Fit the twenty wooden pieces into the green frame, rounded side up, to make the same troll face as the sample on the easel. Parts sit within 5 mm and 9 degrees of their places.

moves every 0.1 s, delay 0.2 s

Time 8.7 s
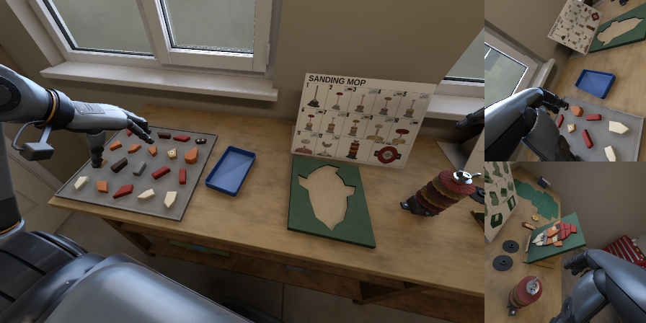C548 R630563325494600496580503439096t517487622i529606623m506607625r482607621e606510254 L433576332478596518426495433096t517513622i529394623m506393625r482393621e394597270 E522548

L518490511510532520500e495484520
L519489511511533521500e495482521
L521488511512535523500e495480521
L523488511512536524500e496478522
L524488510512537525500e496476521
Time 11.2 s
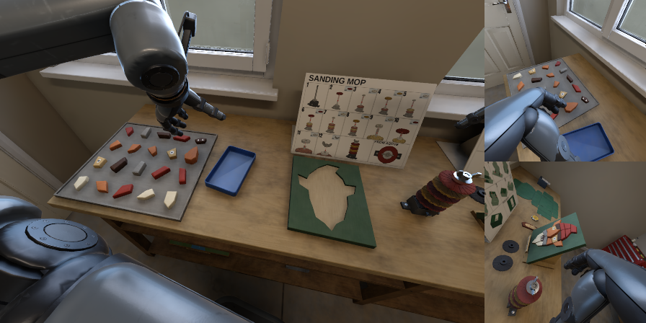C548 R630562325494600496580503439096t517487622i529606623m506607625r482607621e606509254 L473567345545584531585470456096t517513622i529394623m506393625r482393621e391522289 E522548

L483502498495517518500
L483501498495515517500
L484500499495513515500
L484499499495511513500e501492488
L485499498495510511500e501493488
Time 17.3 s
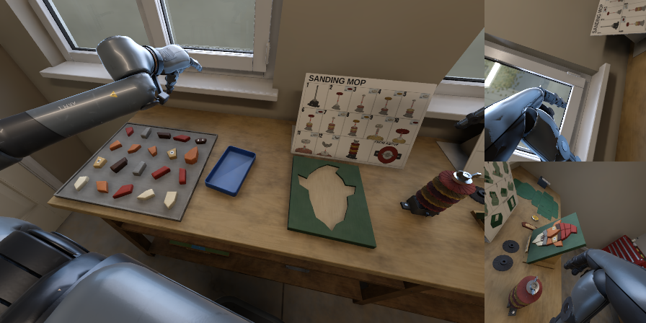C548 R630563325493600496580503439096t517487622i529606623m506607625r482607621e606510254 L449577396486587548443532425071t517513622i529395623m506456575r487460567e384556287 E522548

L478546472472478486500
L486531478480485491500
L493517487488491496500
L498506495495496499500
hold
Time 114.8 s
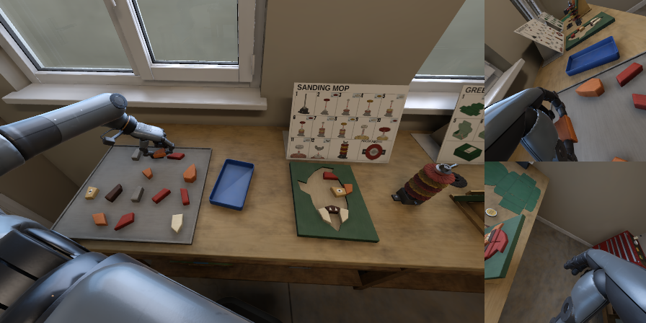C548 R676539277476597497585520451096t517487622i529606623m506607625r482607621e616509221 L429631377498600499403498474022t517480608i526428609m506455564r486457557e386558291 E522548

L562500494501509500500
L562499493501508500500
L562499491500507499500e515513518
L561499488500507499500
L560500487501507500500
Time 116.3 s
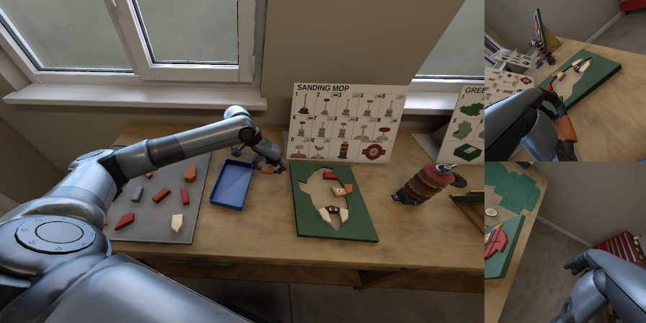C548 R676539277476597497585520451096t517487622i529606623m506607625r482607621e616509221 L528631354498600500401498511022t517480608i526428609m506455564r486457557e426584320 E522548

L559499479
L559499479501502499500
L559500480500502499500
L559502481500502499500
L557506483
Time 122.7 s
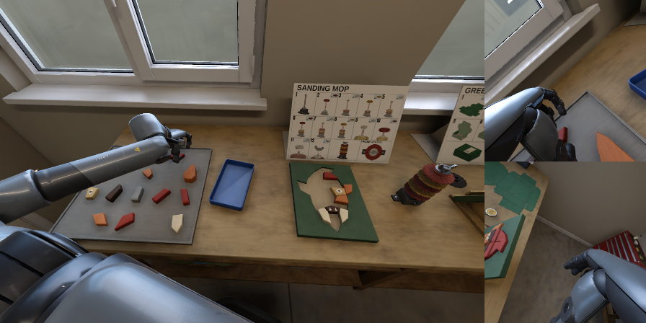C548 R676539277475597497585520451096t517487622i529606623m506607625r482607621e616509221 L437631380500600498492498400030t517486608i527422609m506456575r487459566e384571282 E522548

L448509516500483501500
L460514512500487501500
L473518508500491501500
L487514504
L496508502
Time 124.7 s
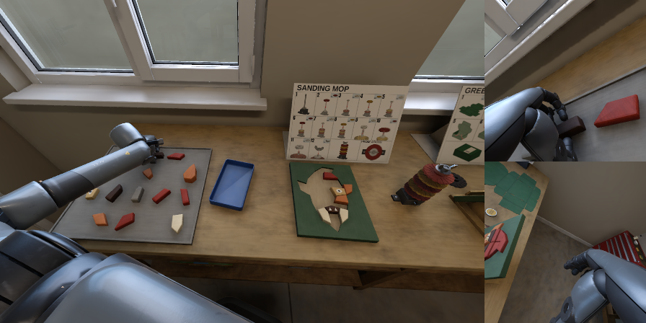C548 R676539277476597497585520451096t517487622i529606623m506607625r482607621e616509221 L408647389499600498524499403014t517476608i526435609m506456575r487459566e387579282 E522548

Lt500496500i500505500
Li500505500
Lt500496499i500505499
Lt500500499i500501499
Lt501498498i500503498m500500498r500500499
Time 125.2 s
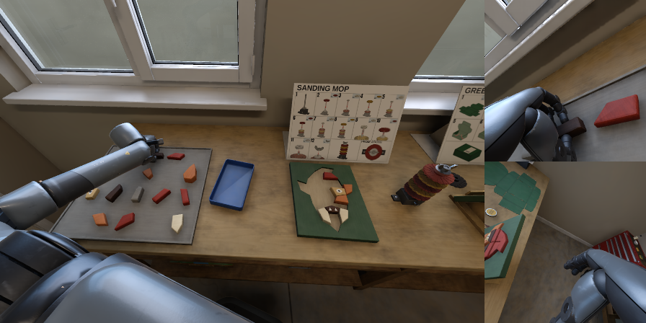C548 R676539277476597497585520451096t517487622i529606623m506607625r482607621e616509221 L408647389499600498524499403007t517472608i525441610m506456575r487459566e387579282 E522548

Lt501495498i500505497m500500497r500500497
hold
Lt500495498i499506497m500500497r500500497
Lm500500497r500500497
Lm500500497
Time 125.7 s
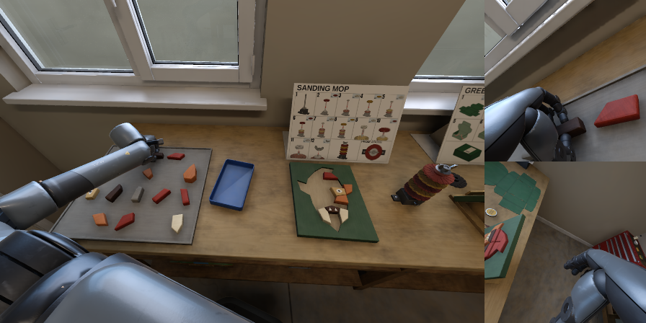C548 R676539277476597497585520451096t517487622i529606623m506607625r482607621e616509221 L408647389499600498524499403006t517471607i525442609m506456572r487459563e387579282 E522548

Lt501496499m500500497r500500497
L500498500
L500494500m500500497r500500497
L500484499500499500500
L498475498500498500500m500500497r500499498
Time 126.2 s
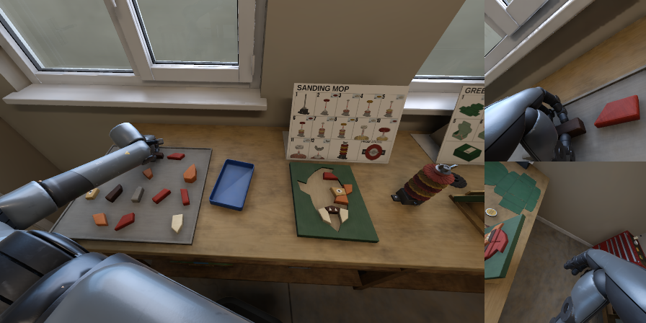C548 R676539277476597497585520451096t517487622i529606623m506607625r482607621e616509221 L408646389499600498524499403006t517471608i525441609m506456568r487459559e387578281 E522548

L492470496500494500500e492481497
L485471493500488500500
L478479489500482500500m500499498r500499499
L472490485499477500500
L469497482499475500500
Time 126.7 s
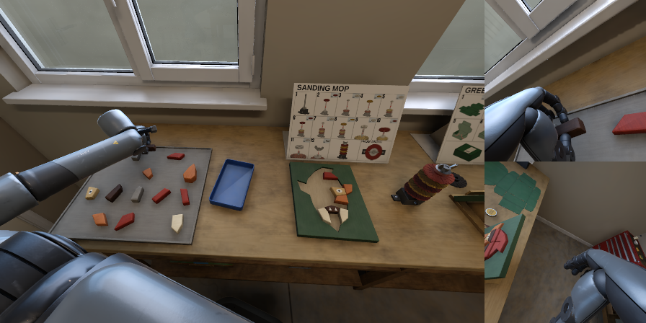C548 R676539277475597497585520451096t517487622i529606623m506607625r482607621e616509221 L402632386499600499540499409006t517471608i525441609m506456564r487458557e383571278 E522548

L469499480500474500500
L470501478500473500500e498503489
L470501476499473501500
L469502475499474501500
L468504475500475500500
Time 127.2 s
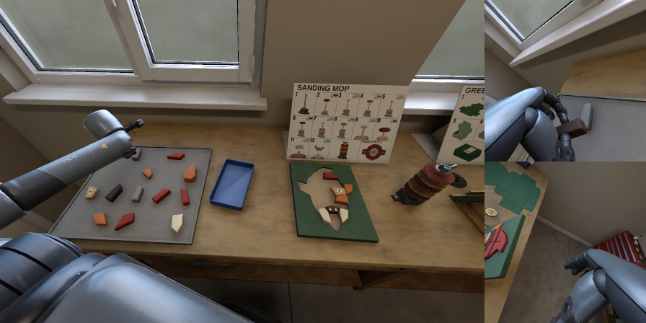C548 R676539277476597497585520451096t517487622i529606623m506607625r482607621e616509221 L386631375500600498579499438006t517471608i525442609m506455563r486458557e382573272 E522548

L470513477499478500500
L475522481499482501500
L484529489499488501500e503509499
L492531495500494500500e504509502
L497522499e503506502
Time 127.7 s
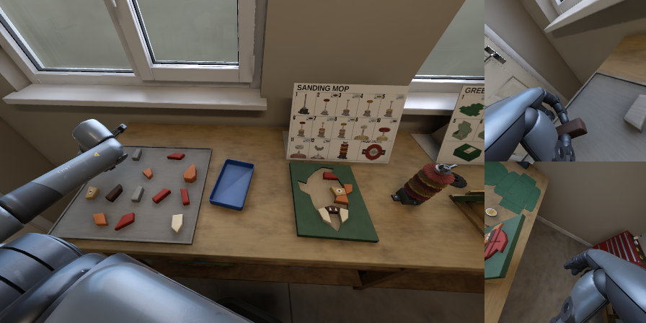C548 R676539277476597497585520451096t517487622i529606623m506607625r482607621e616509221 L372639364500600498595500470006t517471608i525442609m506455563r486458557e383578268 E522548

L500512499
hold
hold
hold
hold
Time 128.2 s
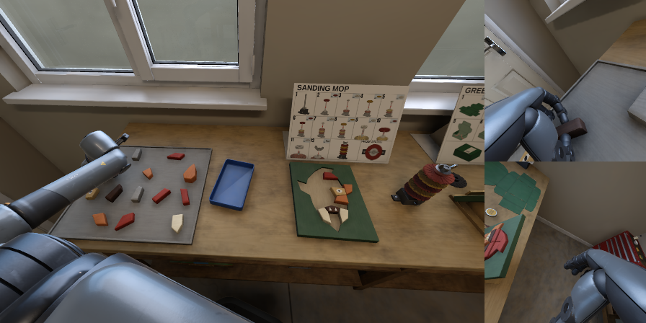C548 R676539277476597497585520451096t517487622i529606623m506607625r482607621e616509221 L371646364500600498596500472006t517471608i525442609m506455563r486458557e383580269 E522548

L500501500t501498499i500503498
Lt501500500i500501500
Lt500501500i500499500
Lt500502500i500498500
L499498500t500503500i500498500
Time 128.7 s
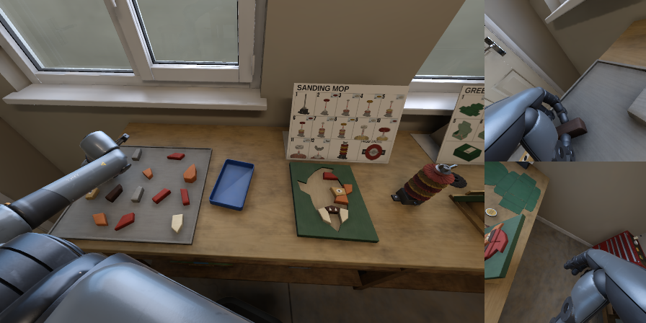C548 R676539277476597497585520451096t517487622i529606623m506607625r482607621e616509221 L371646364500600498596500472007t517471608i525441609m506455563r486458557e383580269 E522548

L500494500t500503500i500497500
L501484501t500508500i501490500m500501504r500501504
L502474503500498501500t500508501i501488500m500502507r500501505
L507470511500494501500t501505500m500501508r500501505
L514472520500489500500m500500507r500501505
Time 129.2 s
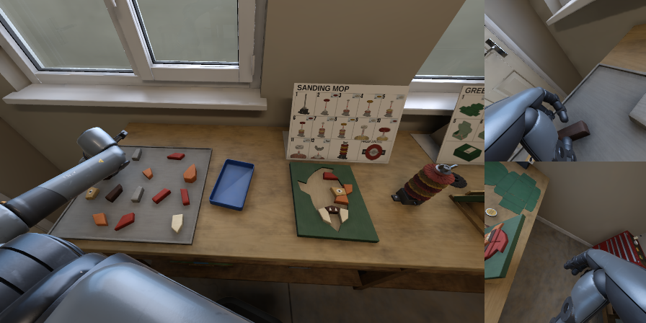C548 R676539277476597497585520451096t517487622i529606623m506607625r482607621e616509221 L372639364499600498596500473019t517479608i526431609m506456567r487459560e383578269 E522548

L521482530499483499500m500500505r500501505
L524493538499479500500m500500503
L526502540500478500500
L525508537500479500500t500499500r500500501
L520514527500485500500m500500501
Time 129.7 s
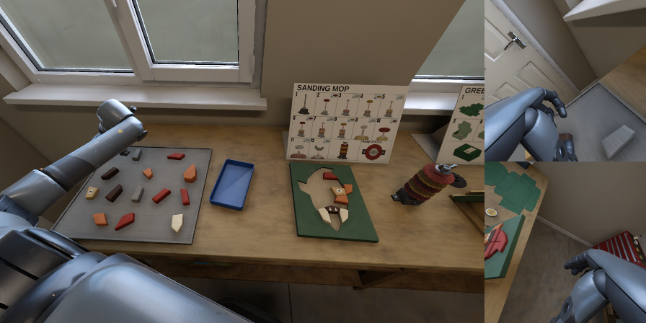C548 R676539277476597497585520451096t517487622i529606623m506607625r482607621e616509220 L382632380499600498600501505023t518481608i526427609m506457574r487460566e394582292 E522548

L513519517501491501500
L506516508501496500500
L502509503501499500500
L500504500
hold
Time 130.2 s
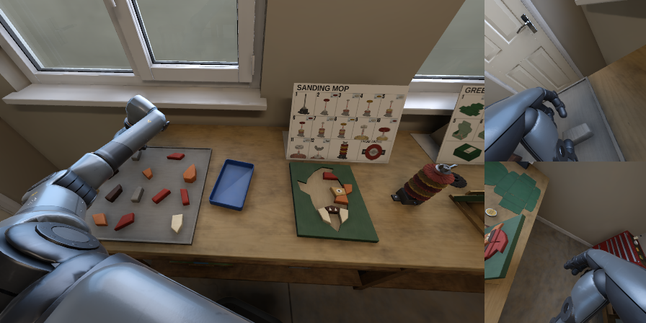C548 R676539277476597497585520451096t517487622i529606623m506607625r482607621e616509221 L389639389499600498598502521022t518480608i526427609m506457575r487460567e406586305 E522548

hold
hold
L500505500t500495500i500505500
L500510500
L501512500i500505500
L500510501i500505500
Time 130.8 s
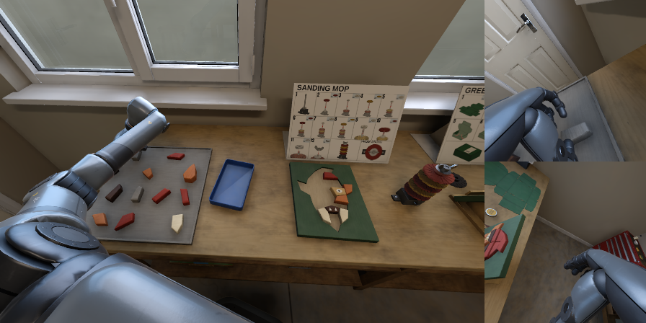C548 R676539277476597497585520451096t517487622i529606623m506607625r482607621e616509221 L389641389499600498598502521019t518478608i526429609m506457575r487460567e407587305 E522548

L500506500i500505500
Lt500499500i500505500
Lt500497500i500505500
Lt499496500i499505500
Li499506500
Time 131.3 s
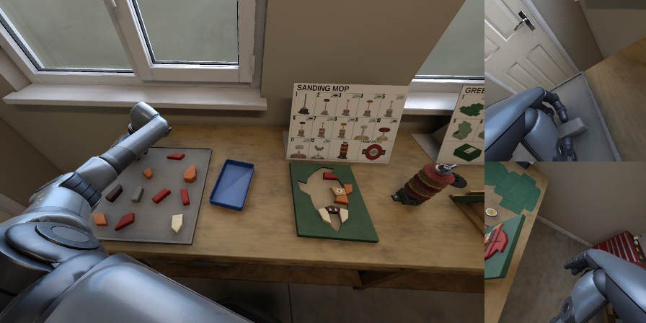C548 R676539277476597497585520451096t517487622i529606623m506607625r482607621e616509221 L389645389499600498598502521011t518474608i525437609m506457575r487460567e407588305 E522548

Lt500500499i500501499
Lt501498498i500503497m500500498r500500499
Lt501497498i500503497m500500497r500500497
Lt501496498i500504498
Lt501496498i500505498m500500497r500500497
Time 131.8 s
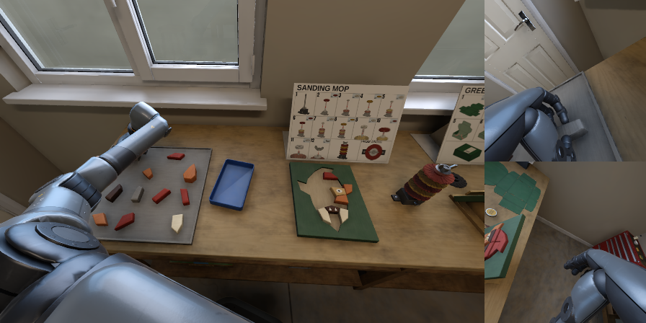C548 R676539277476597497585520451096t517487622i529606623m506607625r482607621e616509221 L389645389499600498598502521008t517473608i525440609m506456574r487460566e407588305 E522548

L499500500i500506498m500500497r500500497
L499498500t501495498m500500497r500500497
L500494500m500500497r500500497
L501483500500501500500e493492500
L503473500500503500500i499507496m500500497r500499497
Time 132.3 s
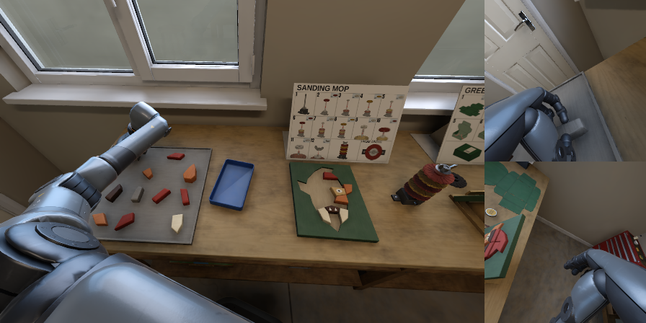C548 R676539277476597497585520451096t517487622i529606623m506607625r482607621e616509221 L389644389499600498598502521007t518472607i525439610m506456570r487460561e407588305 E522548

L510467500500509500500
L516467500500516500500m500500497r500499498
L522470500499522500500
L527474501499526500500m500499498r500499499
L529476501500528499500
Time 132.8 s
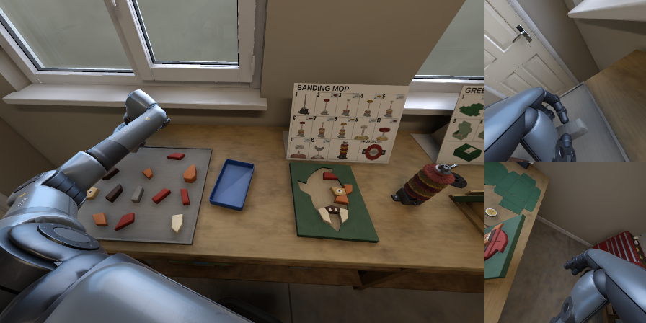C548 R676539277476597497585520451096t517487622i529606623m506607625r482607621e616509221 L394629389498600499600502503007t517472608i525439610m506456566r487459558e400582301 E522548

L530476500500528499500e485486490
L531476499500527500500e487485492
L532475499500527500500e489485493
L532475498499528499500e491488493
L533474498499528499500e493489495
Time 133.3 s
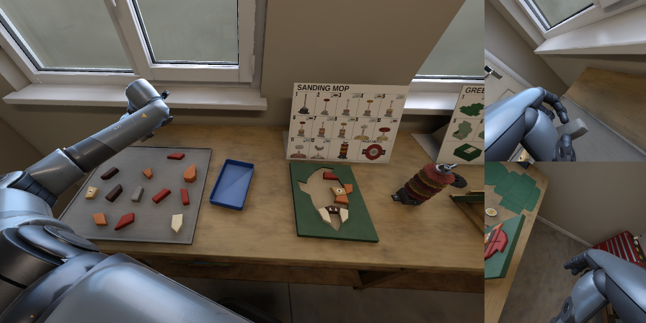C548 R676539277476597497585520451096t517487622i529606623m506607625r482607621e616509221 L410616389498600498588501453008t517472608i525439609m506455564r487458557e393575296 E522548

L533474498500527499500e494489496
L534474497500527499500
L535474496500527499500
L536475496500527500500
L536475495500527500500
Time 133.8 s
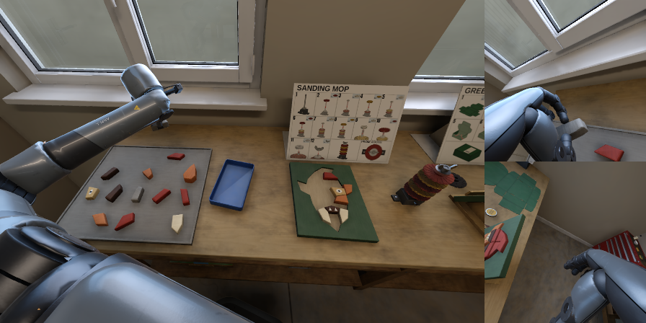C548 R676539277476597497585520451096t517487622i529606623m506607625r482607621e616509221 L429602388499600498553499415008t517472608i525439609m506455564r487458557e390570294 E522548

L537476494500527499500
L537477493500527499500
L538476493500527499500
L538476492500527499500
L539477491500527499500
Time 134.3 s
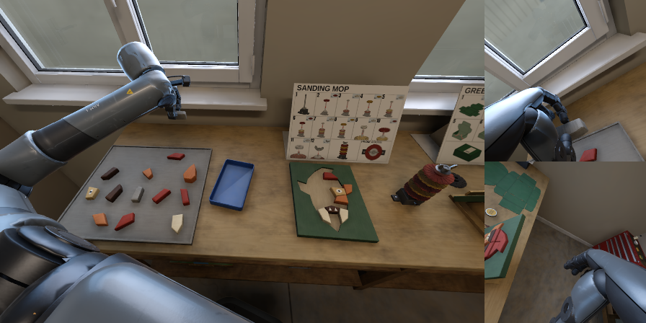C548 R676539277476597497585520451096t517487622i529606623m506607625r482607621e616509221 L449589385498600499504499400008t517472608i525439609m506455564r487458557e391567298 E522548

L539477491500527499500
L539476490499527500500
L539475489499527500500
L538475488500527499500
L535477488500524499500
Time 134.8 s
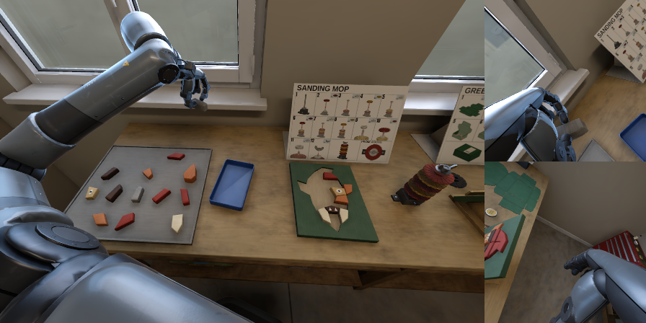C548 R676539277476597497585520451096t517487622i529606623m506607625r482607621e616509221 L470576380498600499454498411008t517472608i525439609m506455564r487458557e397564307 E522548

L530480490499520499500
L520487494499513499500
L510494497500507499500
L503498499
hold
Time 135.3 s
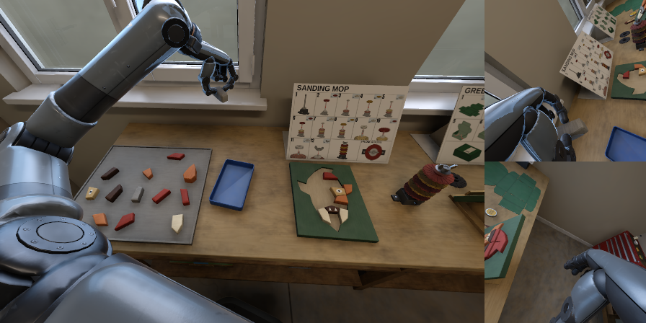C548 R676539277476597497585520451096t517487622i529606623m506607625r482607621e616509220 L486566375498600499426498433008t517472608i525439609m506455564r487458557e404562315 E522548

hold
hold
B499500499
B493500492
B482500477
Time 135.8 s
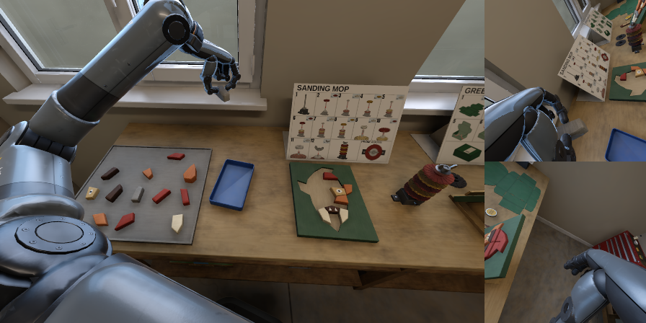C548 R676539277476597497585520451096t517487622i529606623m506607625r482607621e616509220 L486566375499600499425498434008t517472608i525439610m506455564r487458557e405562315 E522548

R500499495 L500498497t501496499m500500499r500499499 B470501461
B459502448
L501496493 B451503439
R499498495 L500498496500501500500 B446503434
R498498498 B444503433
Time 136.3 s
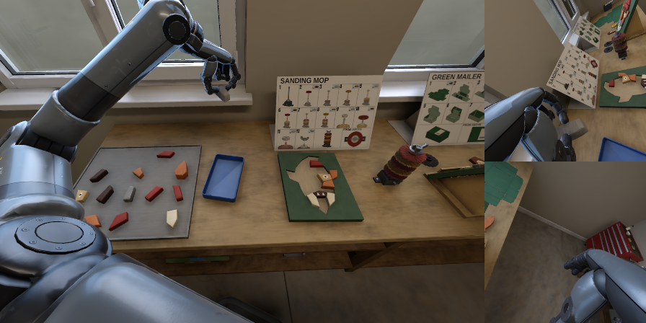C548 R676540277475597496585520451096t517487622i529606623m506607625r482607621e614509214 L486566375499600499425498434008t517472608i525440609m506455563r486457556e406562314 E522548

L498500501500500500500 B446503435
B451503439
R500500502 B459502449
B469501463
L499503504 B481501479
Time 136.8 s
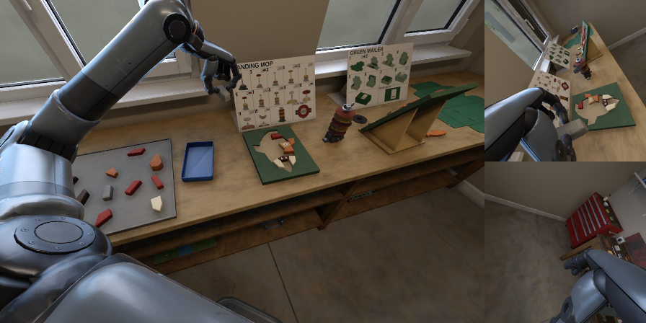C548 R676539277476597497585520451096t517487622i529606623m506607625r482607621e615509217 L487566375499600499425498434008t517472608i525440609m506455563r486457556e406562316 E522548

R498500507 B495500491
L498503505 B507500492
R500502506 B518500482
B529499466
R504502499 L504500500 B539498452
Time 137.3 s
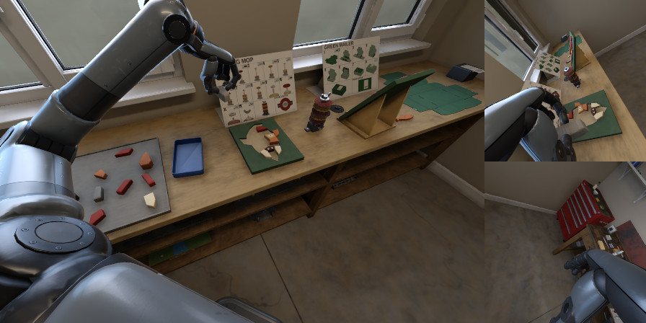C548 R676539277476597497585520452096t517487622i529606623m506607625r482607621e617509221 L486566375499600499425499434008t517472608i525440609m506455563r486457556e407563317 E522548

B547497443
L504500501 B554497440
R501501501 B560496436
B565496431
B567495429
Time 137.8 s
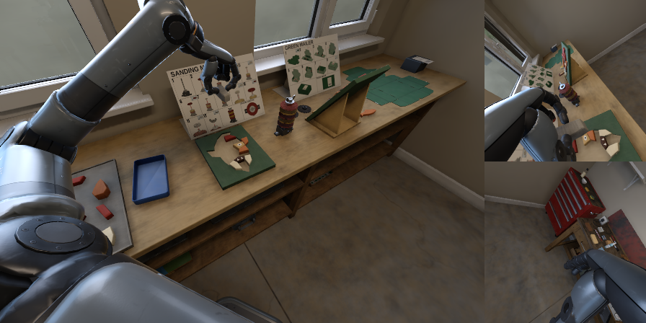C548 R676539277476597497585520451096t517487622i529606623m506607625r482607621e617509221 L487566375499600499425498434008t517472608i525440609m506455563r486457556e409562321 E522548

B567495430
B565495431
B561496436
B555497443
B548497451
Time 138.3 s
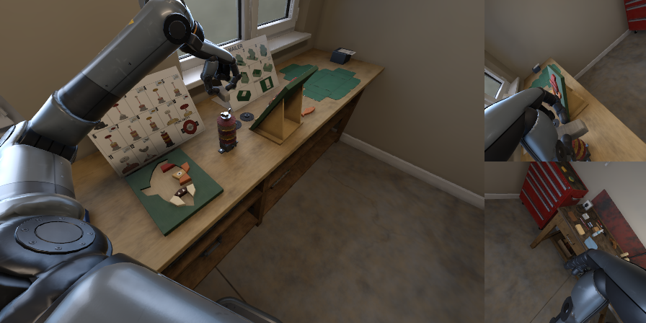C548 R676539277475597496585520451096t517487622i529606623m506607625r482607621e617509220 L486566375499600498425498434008t517472608i525440609m506455563r486457556e408562319 E522548

B540498458
R499499498 B531498468
L498498498 B521499481
R498498499 B509499493
L496499498 B502499503
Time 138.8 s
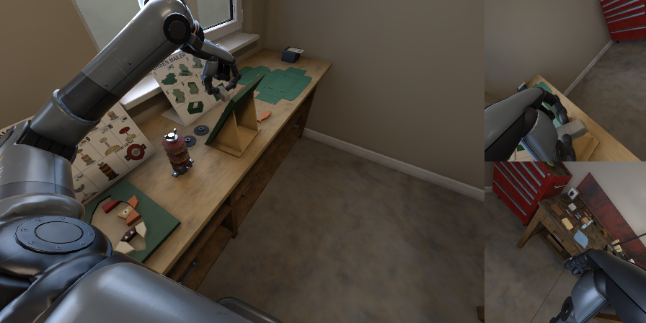C548 R676540277475597496585520451096t517487622i529606623m506607625r482607621e616509220 L486566375499600498425498434008t517472608i525440609m506455563r486457556e405562315 E522548

R496497498 L496499497 B499499508
B499499515
B500499522
R501501502 L500500501 B500499530
B500499537
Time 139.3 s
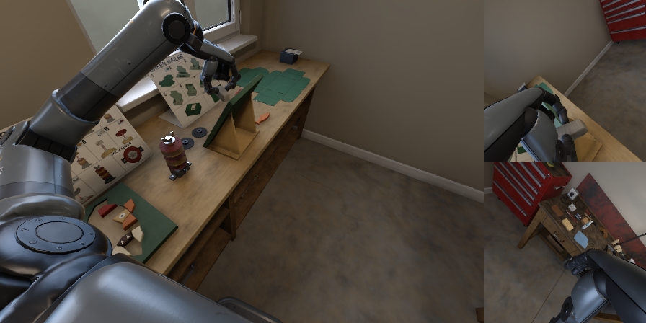C548 R676539277476597497585520451096t517487622i529606623m506607625r482607621e616509222 L486566375499600499425498434008t517472608i525440609m506455563r486457556e404562314 E522548

R498499501 B500499544
B500499550
R499499501 L499500500 B500499556
L499500500500499500500 B500499561
B500499566
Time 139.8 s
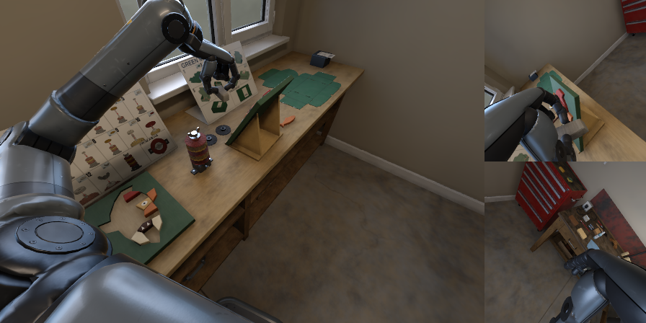C548 R676539278476597497585520451096t517487622i529606623m506607625r482607621e616509224 L486566375499600499425498434008t517472608i525440609m506455563r486457556e403562313 E522548

L499500500 B500499571
R498499500 B501499575
B501499578
R500500501 B501499580
B500499583
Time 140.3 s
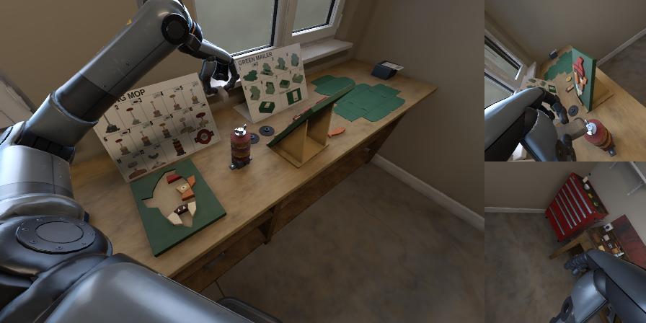C548 R676539278475597497585520451096t517487622i529606623m506607625r482607621e616509225 L485566375499600499425498434008t517472608i525440609m506455563r486457556e402562312 E522548

B500499584
B501499585
B501499584
B501499584
B501499583
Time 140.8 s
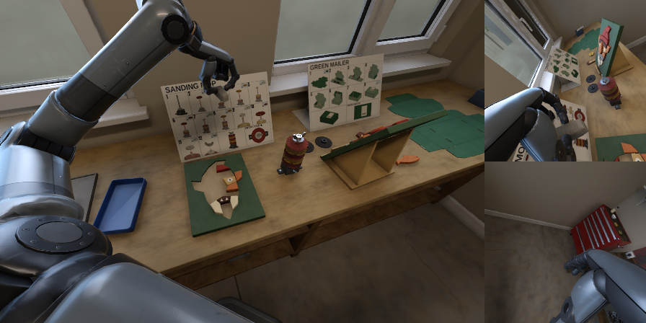C548 R676539278475597497585520451096t517487622i529606623m506607625r482607621e616509225 L486566375499600499425498434008t517472608i525440609m506455563r486457556e401562311 E522548

B501499581
B501499579
B501499575
B501498571
R500500499 B501498567
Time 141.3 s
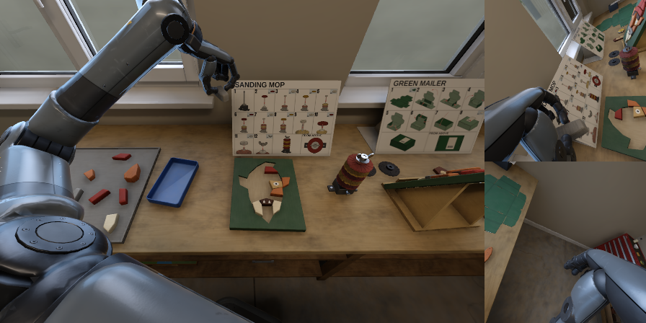C548 R676539278475597496585520451096t517487622i529606623m506607625r482607621e616509225 L486566375499600498425498434008t517472608i525440609m506455563r486457556e402562312 E522548

B501498562
B501498557
B501498551
R501500499 B501498545
R501500498 B502498538
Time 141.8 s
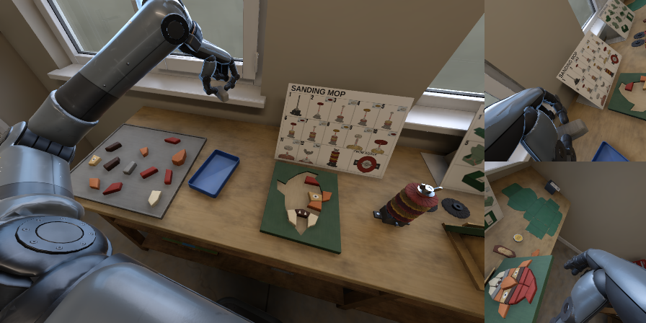C548 R676539278476597496585520451096t517487622i529606623m506607625r482607621e616509223 L486566375499600499425498434008t517472608i525440609m506455563r486457556e403562313 E522548

B502498531
L502500500 B501498525
B500498519
R500500498 L501499499 B501498510
hold
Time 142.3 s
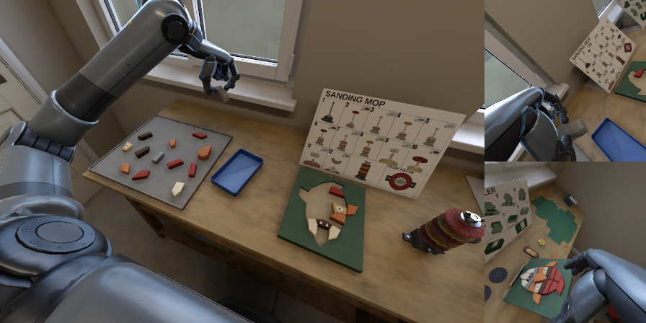C548 R676539278476597496585520451096t517487622i529606623m506607625r482607621e616509221 L486566375499600499425498434008t517472608i525440609m506455563r486457556e404562314 E522548

L501500500500501500500
L501500500
hold
hold
L502501499500502500500 B500500500
